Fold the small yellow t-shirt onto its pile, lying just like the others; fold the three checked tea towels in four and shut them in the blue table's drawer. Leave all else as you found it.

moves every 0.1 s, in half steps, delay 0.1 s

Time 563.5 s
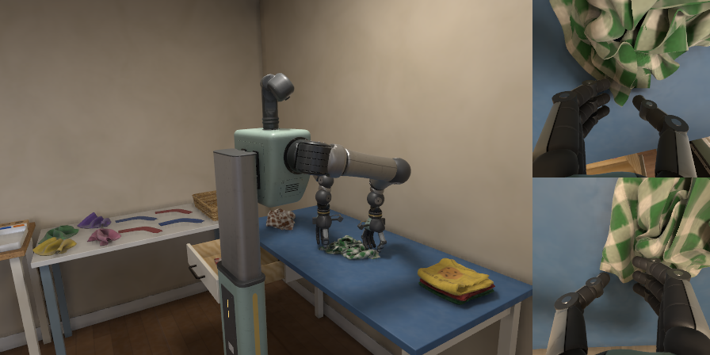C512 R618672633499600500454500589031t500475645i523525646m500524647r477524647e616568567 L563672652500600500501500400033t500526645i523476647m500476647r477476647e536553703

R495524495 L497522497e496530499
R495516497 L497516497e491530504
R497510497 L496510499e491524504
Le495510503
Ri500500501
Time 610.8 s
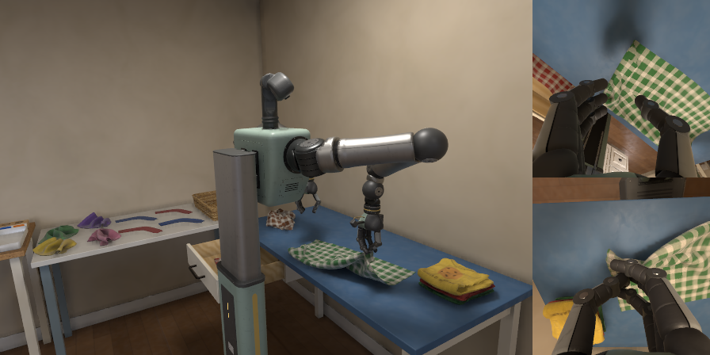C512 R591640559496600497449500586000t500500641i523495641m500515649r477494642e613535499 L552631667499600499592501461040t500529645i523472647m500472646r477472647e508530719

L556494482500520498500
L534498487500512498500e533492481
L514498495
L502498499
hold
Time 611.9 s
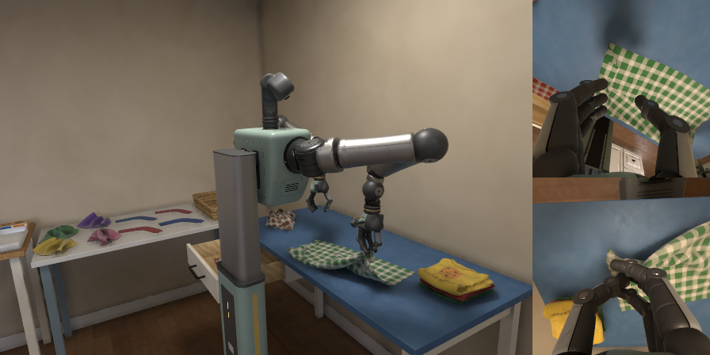C512 R591640559496600497449500586000t500500641i523495641m500515649r477494642e613535499 L561630665500600500587500451040t500529645i523472647m500472646r477472647e516528714

R494498509 B499495500
R493500511 B499493500
R493500513 B499492500
R492498517 B499491500
R490498518 B499490500
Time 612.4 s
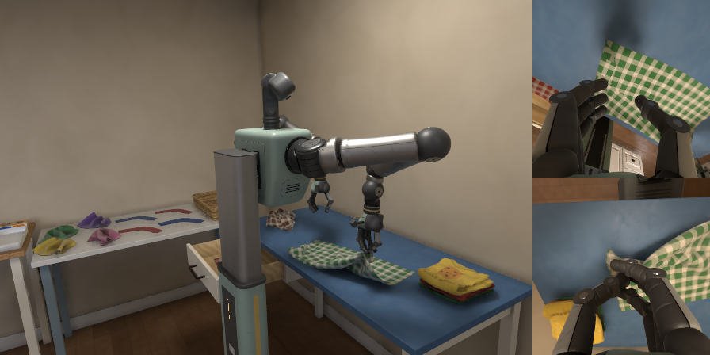C512 R591640559496600498449500586000t500500641i523495641m500515649r477494642e617535500 L562630661500600500587500451040t500529645i523472647m500472646r477472647e518528711

R489498520 B499489500
R489498522 B499488500
R489498522 B498488500
R486500523 B498486500
R486500525 B498485500
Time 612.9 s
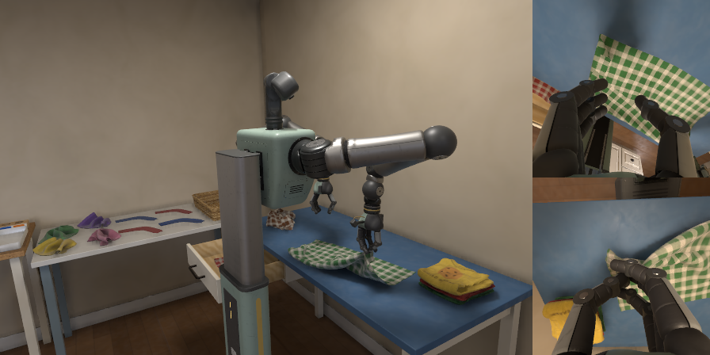C512 R591640559496600497449500586000t500500641i523495641m500515649r477494642e623534503 L565630656500600500587500451040t500529645i523472647m500472646r477472647e520528705

R485498527 B498485501
R487498528 B498485501
R486498532 B498484500
R484498531e507492549 B498483500
R485500529 B498483500
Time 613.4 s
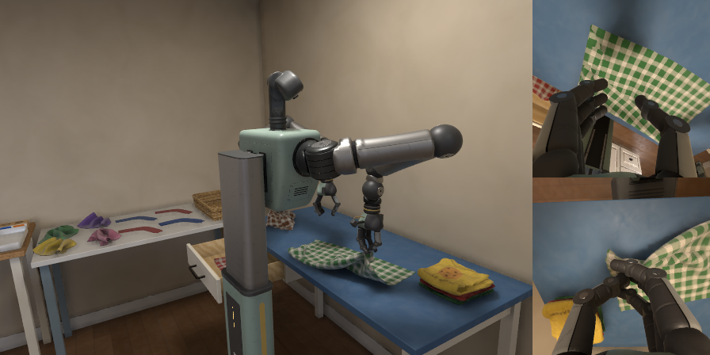C512 R591640560495600497449500586000t500500641i523495641m500515649r477494642e629533508 L568630647500600500587500451040t500529645i523472647m500472646r477472647e523528697

R485498529 B498483500
R485498529 B498484500
R484498531 B498484500
R484500531 B498483500
R485498529 B498483500
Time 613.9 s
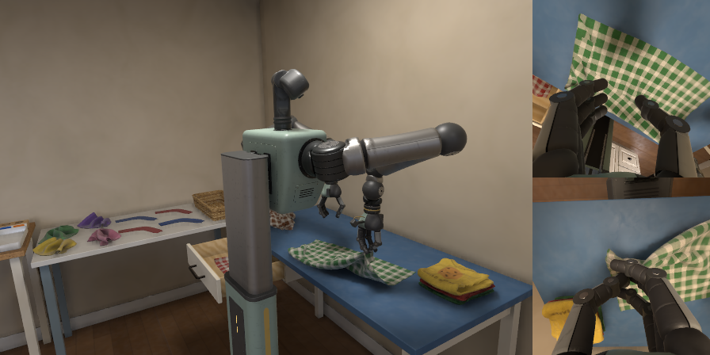C512 R591640560495600497449500586000t500500641i523495641m500515649r477494642e634533511 L571630640500600500587500451040t500529645i523472647m500472646r477472647e527528688

R485498527 B498484500
R486500525 B498485500
R488500526 B498485500
R488498526 B498486501
R488498524 B498487501
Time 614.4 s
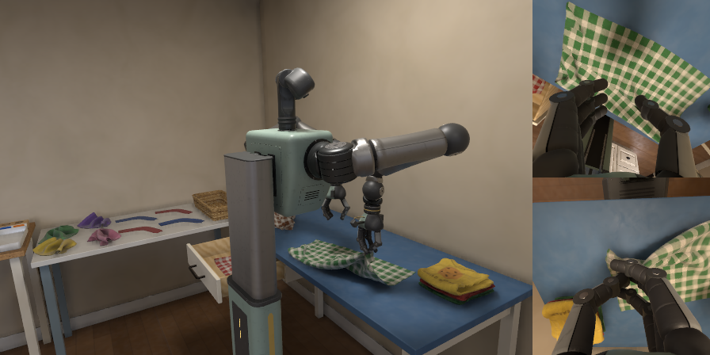C512 R591640560495600497449500586000t500500641i523495641m500515649r477494642e637534513 L575630632500600500587500451040t500529645i523472647m500472646r477472647e530528681

R489498522e492494533 B498488500
R487498522e493494531 B498488500
R490498518 B499489500
R490498516 B499490500
R492498515 B499492500
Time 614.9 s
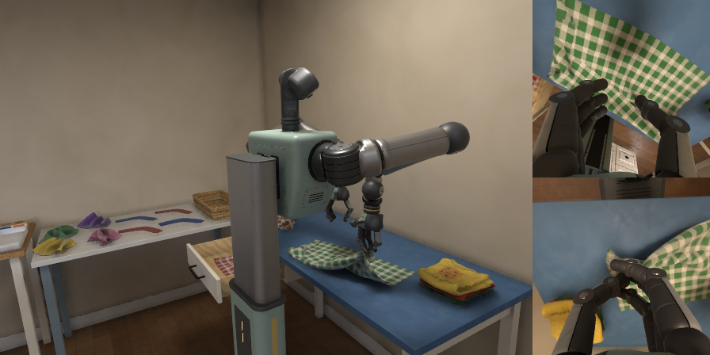C512 R591640559495600497449500586000t500500641i523495641m500515649r477494642e638533515 L577630626500600500587500451040t500529645i523472647m500472646r477472647e533528675

R493500513 B499493500
R493500511 B499494500
R494498507 B499495500
R495498505 B500497500
B500498500
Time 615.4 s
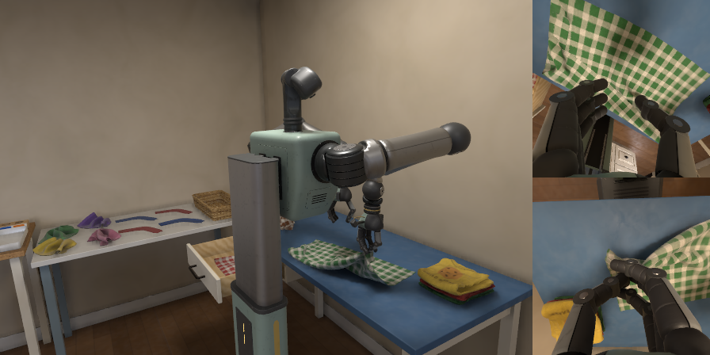C512 R591640559495600497449500586000t500500641i523495641m500515649r477494642e638533515 L578630623500600500587500451040t500529645i523472647m500472646r477472647e534528672

hold
hold
L499498498
L508500494500502500500
L521502489500504500500
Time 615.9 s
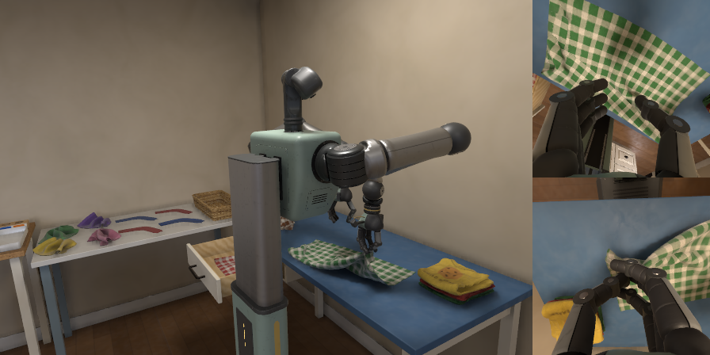C512 R591640560495600497449500586000t500500641i523495641m500515649r477494642e638533515 L579630622500600500587500451040t500529645i523472647m500472646r477472647e535528672

L541506481502506500500
L560512473502510500500
L574518466502512500500
L580522463502512500500
L581528461502514500500
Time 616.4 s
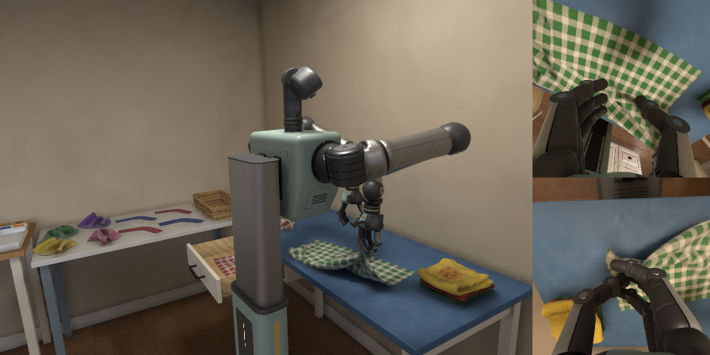C512 R591640560495600497449500586000t500500641i523495641m500515649r477494642e638533515 L594634616499600501583501444040t500529645i523472647m500472646r477472647e550531662

L577530461502514500500
L571534459502514500500
L569536459500514498500
L565540460500514498500e553526430
L561542461502514500500
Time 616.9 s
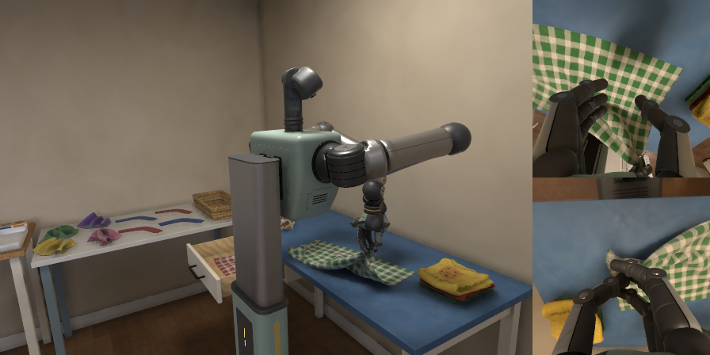C512 R591640559495600497449500586000t500500641i523495641m500515649r477494642e638533515 L615643606498600502575503434040t500529645i523472647m500472646r477472647e567538644

L559544458502516499500
L555550457500516500500
L553556459500514500500
L548560460502514500500
L541560464502514499500e521564421
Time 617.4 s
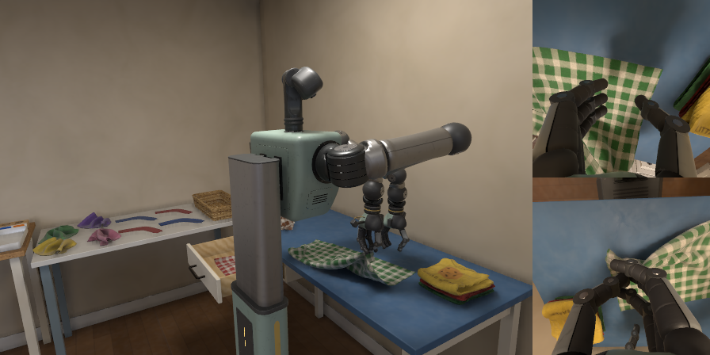C512 R591640559495600497449500586000t500500641i523495641m500515649r477494642e638533515 L630658594497600503565505424040t500529645i523472647m500472646r477472647e578549622

L534552469500512498500e512572433
L522538478500506500500e503558445
L511524488500504500500e501538459
L503510497
hold
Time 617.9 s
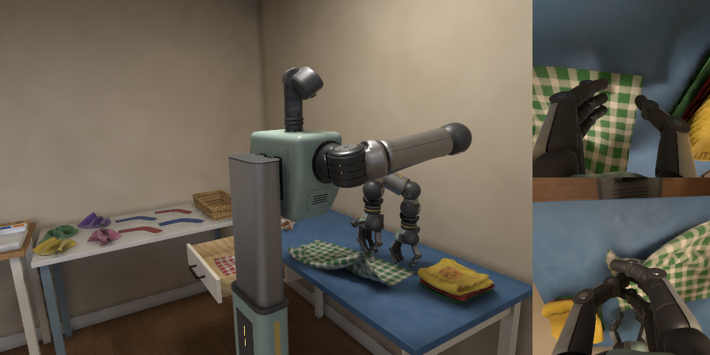C512 R591640559495600498449500586000t500500641i523495641m500515649r477494642e638533515 L638669588496600504559505419040t500529645i523472647m500472646r477472647e579561610

hold
hold
hold
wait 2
L496496501
hold
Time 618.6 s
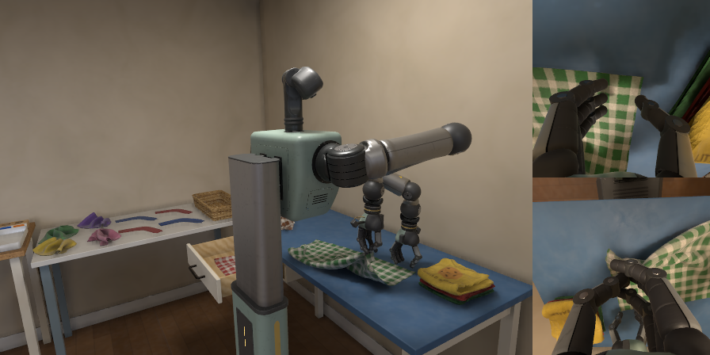C512 R591640559495600498449500586000t500500641i523495641m500515649r477494642e638533515 L638669588497600504559505419040t500529645i523472647m500472646r477472647e579561610

hold
hold
L496502501
L496508501t500501500i500499500m500499500
L494516501
L494522501r500499500
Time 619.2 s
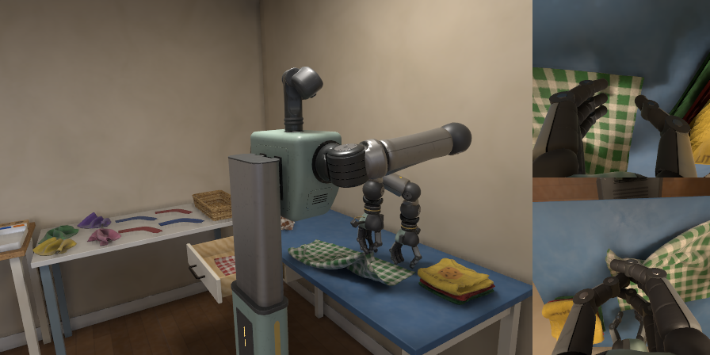C512 R591640559495600498449500586000t500500641i523495641m500515649r477494642e638533515 L638670588497600504559505419040t500530645i523472647m500472646r477472647e579562610

L494526501i500499500m500499500
L494526501
L496518501e494526488
L496510501e496522491
Lt500502500e497514493
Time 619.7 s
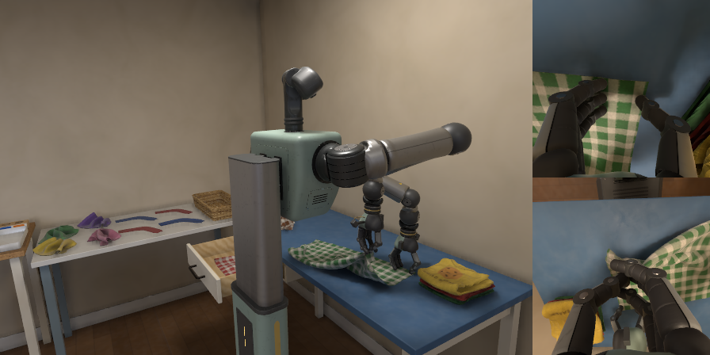C512 R591640559495600498449500586000t500500641i523495641m500515649r477494642e638533515 L637676588497600504559505419041t500529645i523471647m500471646r477471647e578567608

hold
hold
L496504501502500500500t500502500
Lt500503500
Lt500500501i500502500m500501500r500502500
